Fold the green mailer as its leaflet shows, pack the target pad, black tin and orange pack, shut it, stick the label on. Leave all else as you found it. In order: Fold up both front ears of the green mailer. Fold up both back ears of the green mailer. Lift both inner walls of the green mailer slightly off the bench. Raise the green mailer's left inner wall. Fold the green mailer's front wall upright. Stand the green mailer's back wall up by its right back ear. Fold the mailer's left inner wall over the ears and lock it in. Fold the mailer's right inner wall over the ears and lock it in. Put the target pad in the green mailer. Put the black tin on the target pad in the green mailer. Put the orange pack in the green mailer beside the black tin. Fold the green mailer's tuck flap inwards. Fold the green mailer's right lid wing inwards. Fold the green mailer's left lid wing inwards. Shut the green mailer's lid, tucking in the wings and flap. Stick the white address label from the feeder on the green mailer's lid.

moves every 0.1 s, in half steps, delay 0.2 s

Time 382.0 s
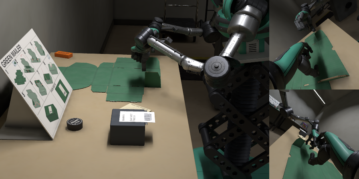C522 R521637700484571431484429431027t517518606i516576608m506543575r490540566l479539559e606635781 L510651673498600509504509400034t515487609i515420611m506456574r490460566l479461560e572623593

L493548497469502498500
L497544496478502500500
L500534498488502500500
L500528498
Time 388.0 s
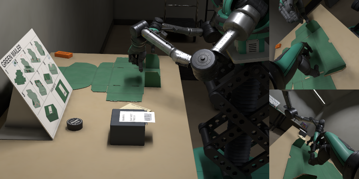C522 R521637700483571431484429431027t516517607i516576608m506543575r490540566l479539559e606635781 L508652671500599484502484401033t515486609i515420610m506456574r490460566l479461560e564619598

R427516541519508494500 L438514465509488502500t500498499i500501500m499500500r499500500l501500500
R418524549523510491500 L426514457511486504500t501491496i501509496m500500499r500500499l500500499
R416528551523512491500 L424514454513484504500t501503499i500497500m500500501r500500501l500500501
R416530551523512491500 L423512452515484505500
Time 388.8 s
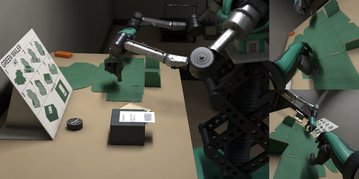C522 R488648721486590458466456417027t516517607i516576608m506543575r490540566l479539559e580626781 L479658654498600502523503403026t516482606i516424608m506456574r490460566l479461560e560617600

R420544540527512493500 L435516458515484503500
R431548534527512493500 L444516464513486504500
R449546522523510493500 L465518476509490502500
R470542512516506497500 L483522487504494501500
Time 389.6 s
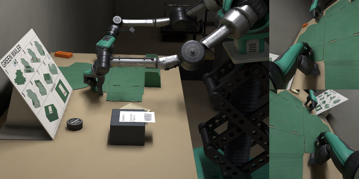C522 R467666732492598484453482413027t516517607i516576608m506543575r490540566l479539559e562616770 L462665644493598517536518409026t516482606i516424608m506456574r490460566l479461560e553614608

R498504482 L502510518
R498502482 L502508520t501501501
R499500486t501501500 L502506518
R500496488 L503504514
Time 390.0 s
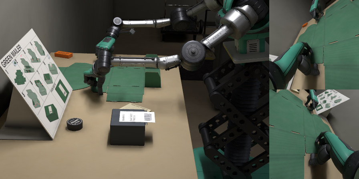C522 R467666730492599485453483413029t515516607i516576608m506543575r490540566l479539559e562617769 L462665645493599515537517409028t514484607i516424608m506456574r490460566l479461560e553614608

R498488488t503504499 L502494512t503497499
R498476488 L501482514t504497499
R499466486t504505498 L501470516t504496498
R502462481t505506497 L504462520t504495498
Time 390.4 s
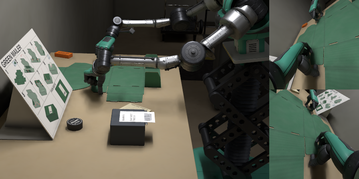C522 R467663730492599485453483413030t514515608i516576608m506543575r490540566l479539559e562616770 L462664646494599515537517408030t514485608i516424608m506456574r490460566l479461560e554614608

R502458471 L505458527t504495497
R501456461t505506497 L505458538t505494497
R499462453t505504498 L505462548
R498472449e491494494 L505472554t505496498
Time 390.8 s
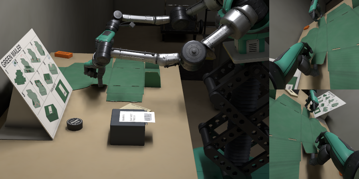C522 R467654726491598485453483413025t515520606i516576608m506543575r490540566l479539559e561614771 L462654649493598516536517408027t515482606i516424608m506456574r490460566l479461560e553613607

R499480445 L505482558t504499500
R499484445t502498501 L506488560t503501501
R499492443t501497501 L506498560t502503501e495500515
R497498444498500502500 L507504556502500502500t502503501
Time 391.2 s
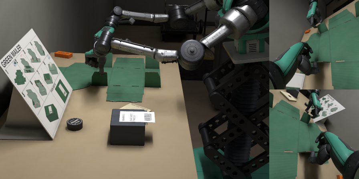C522 R466648715492598485453483413023t519522605i516576608m506543575r490540566l479539559e558613768 L463648661493598516536517409022t518478605i516424608m506456574r490460566l479461560e552613609

R497504452487500507500t500497501 L507506547513500506500t501504501
R499504462476500513500t499497501 L505506538524500510500t499503501
R501506475471500516500t498498501 L503506528531500512500
R500506482467500519500t498498501 L504508522535500513500t498502501
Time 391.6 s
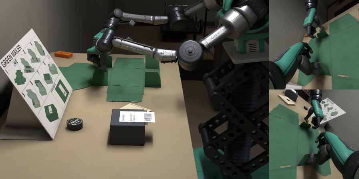C522 R465648704487596476455473415026t519519606i516576608m506543575r490540566l479539559e559616764 L464649671490596525536527410026t519482606i516424608m506456574r490460566l479461560e553616612

R501512485465500519500t498499501 L503512516535500513500
R502516489465502517500 L502516512535500513500t498501501
R501518496467502517500t499500500 L504518507535500513500
R502518498469500518500t499500500 L503520506533500514500t499500500
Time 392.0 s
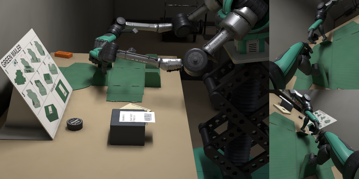C522 R465650700475585454460447425027t516517607i516576608m506543575r490540566l479539559e565624761 L464651676481585549531552421028t517483607i516424608m506456574r490460566l479461560e559624614

R501522494474500515500 L502524508527500511500
R500526490482502510500 L502526510518500507500t500499500
R501518494491502506500 L502516508511500504500
R500506498496500503500 Lt500499499
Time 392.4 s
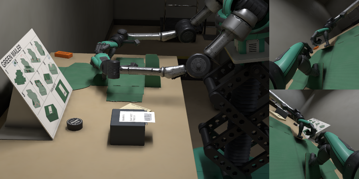C522 R465654697467572439466430437027t516517607i516576608m506543575r490540566l479539559e569629755 L464655678474572565526569433028t516483607i516424608m506456574r490460566l479461560e562628620

hold
R500496500 L502498500
R500476502t500500499 L500476498
R501452506 L499452494
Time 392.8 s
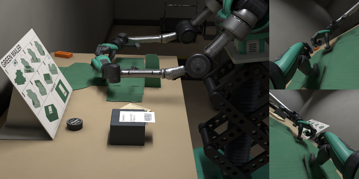C522 R465655697466570438467429438027t515517607i516576608m506543575r490540566l479539559e569629754 L465655679474570566526571434027t516482606i516424608m506456574r490460566l479461560e562628621

R501436516 L499436486
R503432524t501500500 L500432478
R504440530e499488535 L500440469
R504456530e500488533 L498454468
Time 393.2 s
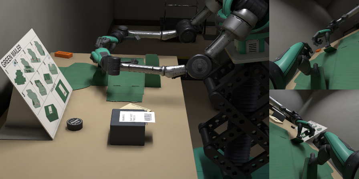C522 R465643700466570438467429438027t516518606i516576608m506543575r490540566l479539559e569629759 L464643676474571566526571434027t516482606i516424608m506456574r490460566l479461560e562627616

R502476520e499494516 L498476480500500500500
L501492494
hold
L500500500
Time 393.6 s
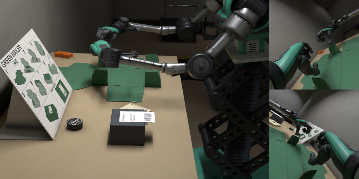C522 R466636705466570438467429438027t517517606i516576608m506543575r490540566l479539559e569627763 L464637671474571566526571434027t516482606i516424608m506456574r490460566l479461560e562626613

hold
hold
R516508528509498496500 L513508471491500498500
R531520555517496493500 L525518440482502493500
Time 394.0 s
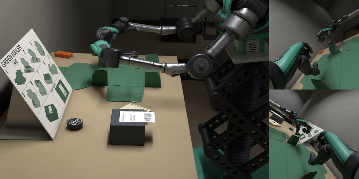C522 R466637705466570438467429438027t517517606i516576608m506543575r490540566l479539559e569627763 L464637671474571566526571434027t516482606i516424608m506456574r490460566l479461560e562626613

R542528571522496489500 L533526420478504492500
R546534581526494489500 L538532413476506490500e523488439
R549538584528492486500 L541538408471506489500
R551538584528494486500 L541538408471506489500
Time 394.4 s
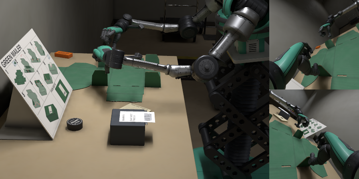C522 R474643720473582449464442427027t517517606i516576608m506543575r490540566l479539559e575626774 L471643655479581554528558424027t516482606i516424608m506456574r490460566l479461560e567625602

R551538584528494486500 L541540408471508489500
R549540584528492486500 L540540411469508490500
R546546579528492486500 L536544415469506490500
R540548570528492486500 L534548424469506490500
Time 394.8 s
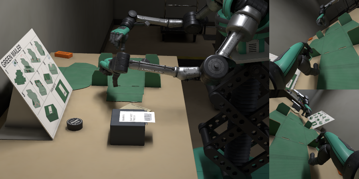C522 R486652739484593466463463415027t517517606i516576608m506543575r490540566l479539559e582623786 L480652634488593536527538412027t516482606i516424608m506456574r490460566l479461560e572621591

R530546549524494487500 L526548444474506493500
R518544529517496491500 L514542467482504493500
R509538513509498496500 L506538487491502496500
R502528500 L502528498
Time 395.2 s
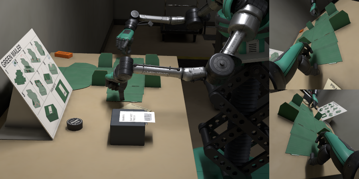C522 R493662751493598482465481408027t517517606i516576608m506543575r490540566l479539559e584621790 L486663621495598518526519405027t516482606i516424608m506456574r490460566l479461560e574619587

R498516490 L502516508498500500500
R499506486 L501510516
R498504482 L500510522t501501501
R496502480 L500508522
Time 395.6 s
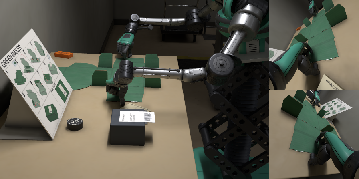C522 R493666750493598484465483408027t516518606i516576608m506543575r490540566l479539559e584621789 L486665622495599516526517405026t515481606i516424608m506456574r490460566l479461560e574620588

R497500482t500501500 L502506518
R499498486 L501504514
R500490488t501504499 L500496512
R498482488t501505499 L500486512t503497499
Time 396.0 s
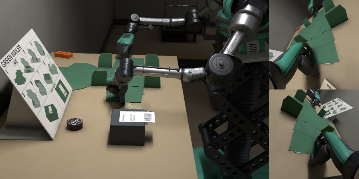C522 R493665749493599485465483408030t515515608i516576608m506543575r490540566l479539559e584621789 L487665623495599515526516405029t514485607i516424608m506456574r490460566l479461560e574620588

R498474488t502506498 L500478512t503496498
R501472485t502506497 L501472514t503495497
R502464479t502507497e495490507 L502464522t503494497
R500456471t503507496 L502456530
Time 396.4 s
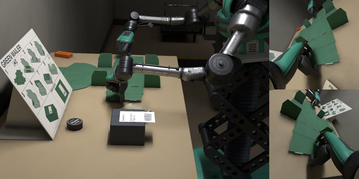C522 R493661749493599485465483408030t514515608i516576608m506543575r490540566l479539559e584620790 L486661623495599516525516405030t515485608i516424608m506456574r490460566l479461560e574619587

R498454460 L502456540t504493497
R499462451498500498500t503506497 L504460550t504494497e496494499
R498472447 L503470556t503495498
R499480451t503501500 L502482553
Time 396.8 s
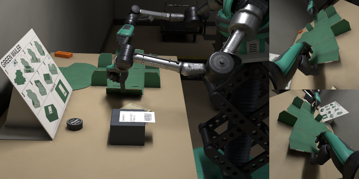C522 R493652744493599484465483408024t516520605i516576608m506543575r490540566l479539559e582618791 L487652628495599516525516405027t516482606i516424608m506456574r490460566l479461560e573618586

R500488469t502499501 L503492534
R498490492t499496502 L502492510t499503501
R500484512t498496502 L500486490t498504502
R503478526 L499480474
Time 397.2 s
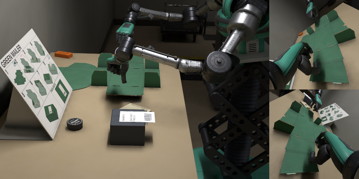C522 R492648736494598484465483408023t518522605i516576608m506543575r490540566l479539559e580618789 L487648636496599516525517405023t518478605i516424608m506456574r490460566l479461560e572617587

R503488538 L499488462
R502502540 L498500458
R501506526t500499500 L499504474
R500502510 L500502490
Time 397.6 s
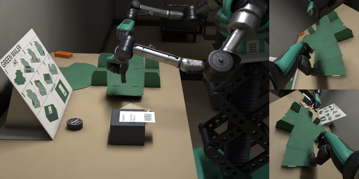C522 R493646743493598484465482408026t516518606i516576608m506543575r490540566l479539559e581617792 L487646629495599517526517405027t516482607i516424608m506456574r490460566l479461560e573616585

hold
hold
R491502467506496499500t499497501i499503500 L504518489509500502500
R483506432514492497500t499496503i499504503 L508540478517500505500
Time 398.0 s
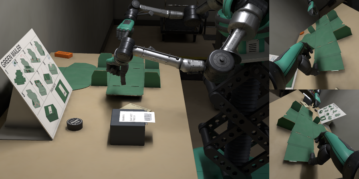C522 R493646744494598484465482408027t516518606i516576608m506543575r490540566l479539559e582617792 L487646628495599517526517405027t516482607i516424608m506456574r490460566l479461560e573615584

R478510407518488497500 L508554468522500506500
R474514397522486496500 L504556467524500506500
R471522396524484495500 L502548481522500506500
R470528400524484495500 L502536498517500505500
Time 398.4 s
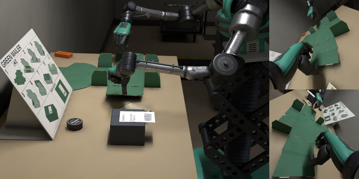C522 R488649727498600496472495404033t515514609i515580611m506543575r490540566l479539559e570616781 L488656622492595531525532409027t516482607i516424608m506456574r490460566l479461560e577620585

R476538417522486496500 L502520508511500502500
R481544436518488497500 L500506510
R489542463512490498500 L500500512
R493536483508494498500 L501500514
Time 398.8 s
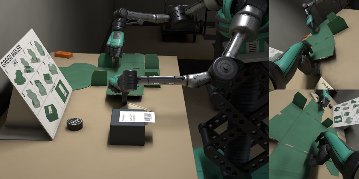C522 R483657709502599512483512402033t516514609i515580611m506543575r490540566l479539559e557613764 L488661623490591540524541412027t516482607i516424608m506456574r490460566l479461560e578623588

R497530496 L503500516
R500526500 L503500514
R502526500 L500500512
R500524500 L501498514
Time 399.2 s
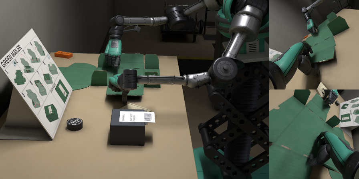C522 R482664707502599516486516402033t516514609i515580611m506543575r490540566l479539559e556613760 L488662626490591539524541412027t516482607i516424608m506456574r490460566l479461560e578623589

R500520502i500502501 L502484520
R503518506 L501470524
R503516506i499505503 L498452523
Ri499506504 L500440520
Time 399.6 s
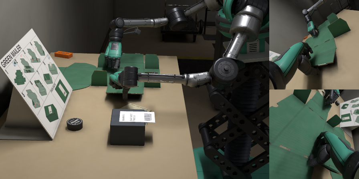C522 R482665706501599514486514402031t516514609i516577608m506543575r490540566l479539559e556614759 L489658630490591539524541412027t516482607i516424608m506456574r490460566l479461560e578624589

L501438524
Ri499507505 L500442533
Ri499508505 L500446541e493490493
Ri498509505 L501450547
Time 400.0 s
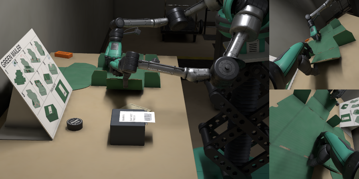C522 R482665706501599514486514402031t515514609i516577608m506543575r490540566l479539559e556614759 L489646636490591539524540412027t516482607i516424608m506456574r490460566l479461560e578622587

L502456553t499500499
Ri498510505 L501462559
L500470561504500501500
Ri498511504 L502474561511500504500
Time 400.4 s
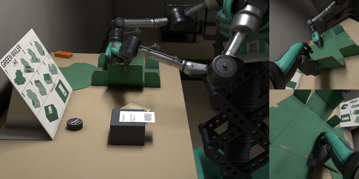C522 R482665706501599514486514402032t515514609i516578609m506543575r490540566l479539559e556614759 L490636647490591539524540412027t516482606i516424608m506456574r490460566l479461560e576621588

L502482563515500503500
Ri498512504 L502490563515500503500
L501498565515500503500t501500500
Ri498513504 L501504565515500503500
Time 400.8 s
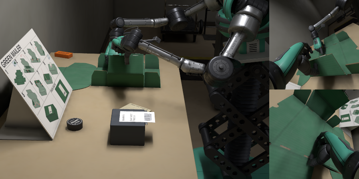C522 R482665707501599514486514402032t515514609i516578610m506543575r490540566l479539559e556614760 L491631661487587547522549416027t515482606i516424608m506456574r490460566l479461560e575624592

L503512565515500503500
Ri498514504 L502518561515500503500
L501524555513500504500
Ri498514504 L501526545511498504500
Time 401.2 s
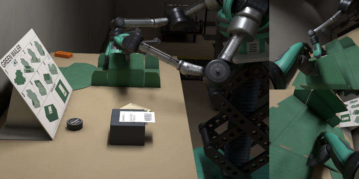C522 R482665707501599514486514402032t515514609i516579610m506543575r490540566l479539559e556614760 L491633675485581556521558421027t516482606i516424608m506456574r490460566l479461560e575629600

Ri498515504 L499518525
L499504506
L505480495
Ri497515504 L513462491
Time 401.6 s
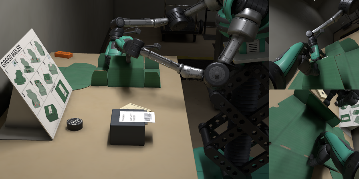C522 R482665707501599514486514402032t515514609i516579610m506543575r490540566l479539559e556614760 L492636682483578560520562424027t516482606i516424608m506456574r490460566l479461560e576632603

L511464492497494496500
L507478496495488495500
L508494500492478491500
L511506506489472488500
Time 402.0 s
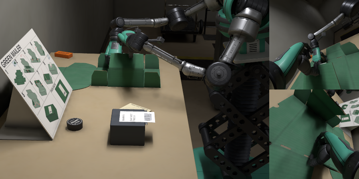C522 R482664707501599513486513402032t516514609i515579610m506543575r490540566l479539559e556614760 L495629680482580558525560424027t516482606i516424608m506456574r490460566l479461560e578631599

Ri497516503 L518514509489468488500
L524518510489468488500
L531522512489468488500t500500501
L534526516487468488500
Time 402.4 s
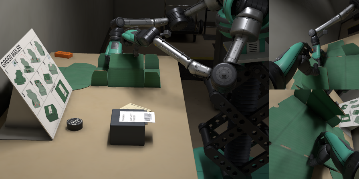C522 R482664707501599513486513402033t516514609i515579610m506543575r490540566l479539559e556614760 L499631681477586546547551428027t516482606i516424608m506456574r490460566l479461560e583631595

L536530517487466488500
Ri497516503 L536534517489466488500
L538534517490466490500
L540536517488466490500
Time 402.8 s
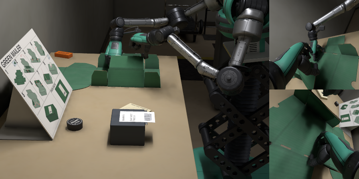C522 R482664707501599513486513402033t516514609i515580610m506543575r490540566l479539559e556614760 L507638685475591533568540438026t516482607i516424608m506456574r490460566l479461560e590636599

Ri497516503 L542538518487468488500t500500499
L544540518487468488500
Ri497516503 L547540519485466487500e534522550
L549540521487468486500e533518553
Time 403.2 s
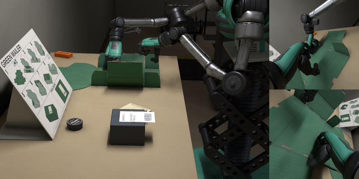C522 R482664707501599513486513402033t516514609i515580610m506543575r490540566l479539559e556614760 L518646688477595519584529454026t516482606i516424608m506456574r490460566l479461560e600643610

L547538519487470488500e536514550
L542532516490474490500e531510543
L524518510493486495500
L507508503498496498500
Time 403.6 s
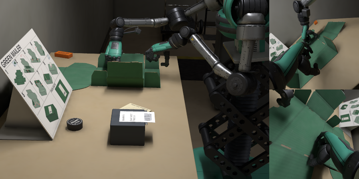C522 R482664707501599513486513402033t516514609i515581610m506543575r490540566l479539559e556614760 L529653692482598506594519473026t516482606i516424608m506456574r490460566l479461560e607646620

hold
hold
hold
L496502499
L494504499
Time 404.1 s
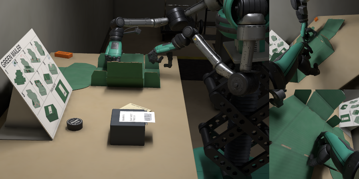C522 R482664707501599513486513402033t516514609i515581610m506543575r490540566l479539559e556614760 L530654693483598505595518475026t516482606i516424608m506456574r490460566l479461560e608646621

hold
L494502499
Ri498514503
hold
L498504498
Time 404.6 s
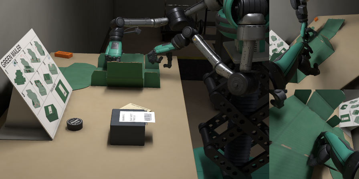C522 R482664707501599513486513402033t516514609i515581610m506543575r490540566l479539559e556614760 L529655693483598505595518475026t516482606i516424608m506456574r490460566l479461560e608646621

L496524499
Ri498514504 L491542498
L491544498
L494540499
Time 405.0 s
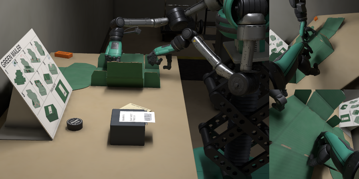C522 R482664707501599513486513402033t516514609i515581610m506543575r490540566l479539559e556614760 L529659692483598505595518475026t516482606i516424608m506456574r490460566l479461560e609646620

R504522499i498513504 L494532499
R508522500 L494524499
R510522500 L488514500
R512524500i498513503 L482510500
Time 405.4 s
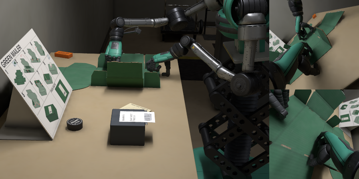C522 R482664707500599513486513402033t516514609i515581611m506543575r490540566l479539559e556614760 L528666692483598505595518475026t516482606i516424608m506456574r490460566l479461560e610646619

R512526500 L477510498t500501501
R512526500i498511503 L477508498
L482506500
Ri499508503 L485504499
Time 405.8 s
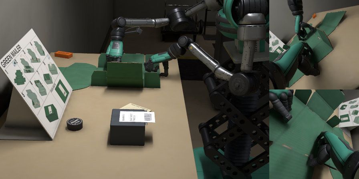C522 R483664707500599513485513402035t516514609i515584611m506543575r490540566l479539559e557615761 L526665693484599505595517474029t517484607i516424608m506456574r490460566l479461560e608646620

Ri499507503 L485498499t499497499
Ri499506503 L487492498t499496499
Ri499506503 L487486498t498495498
Ri499505503 L486480501t497494497
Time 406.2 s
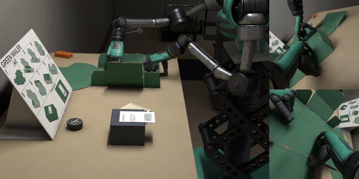C522 R483664706500599513485513402035t516514609i515584611m506543575r490540566l479539559e558615761 L525665692484599505595517474031t518486608i516424608m506456574r490460566l479461560e607646620

L484476501t497493497
Ri499504503 L482476502t497492496
L480472500t496492496
Ri500503503 L474466501t496491495e459496498
